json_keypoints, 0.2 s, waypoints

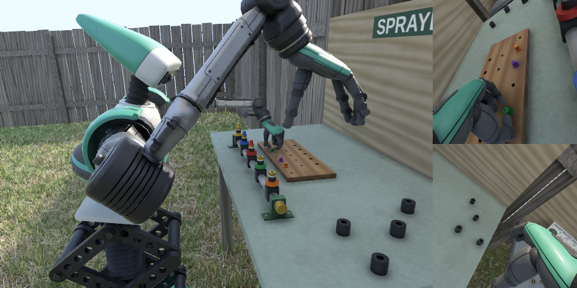R 452 -398 356, 1 0 -100, 100 0 1, 96, tips 15 -12 123, 21 106 124, 4 106 125, -13 107 122, -28 104 102. L 598 361 30, 1 0 -100, -55 84 -1, 11, tips 17 -28 106, 18 -65 107, 7 -43 74, -10 -40 66, -22 -39 59. Base. Camera 217 -890 485, 9 95 -31, 99 -11 -5
{"right": {"points": [451.7, -397.2, 475.7, 394.5, -397.6, 355.3, 510.5, -397.5, 356.1], "thumb": [14.9, -12.1, 123.1], "index": [21.1, 105.7, 124.2], "middle": [3.9, 106.3, 125.3], "ring": [-12.5, 106.7, 121.6], "little": [-28.1, 104.4, 102.2]}, "left": {"points": [596.7, 361.2, 149.9, 589.1, 373.6, 29.8, 606.1, 347.8, 30.1], "thumb": [17.5, -28.3, 106.2], "index": [17.5, -65.0, 107.4], "middle": [6.5, -43.4, 74.2], "ring": [-10.2, -40.4, 66.0], "little": [-21.8, -39.0, 59.3]}, "base": [0.0, 0.0, 0.000]}

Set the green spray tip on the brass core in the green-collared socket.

{"right": {"points": [451.7, -397.2, 475.8, 394.5, -397.7, 355.4, 510.5, -397.6, 356.1], "thumb": [14.9, -12.0, 123.1], "index": [21.1, 105.6, 124.2]}, "left": {"points": [596.8, 361.3, 142.0, 590.4, 372.0, 21.9, 605.2, 349.5, 22.1], "thumb": [17.5, -30.3, 106.2], "index": [18.0, -59.8, 107.5], "middle": [6.5, -43.4, 74.4], "ring": [-10.3, -39.9, 65.6], "little": [-21.5, -39.0, 59.3]}, "base": [0.1, 0.1, 0.000]}
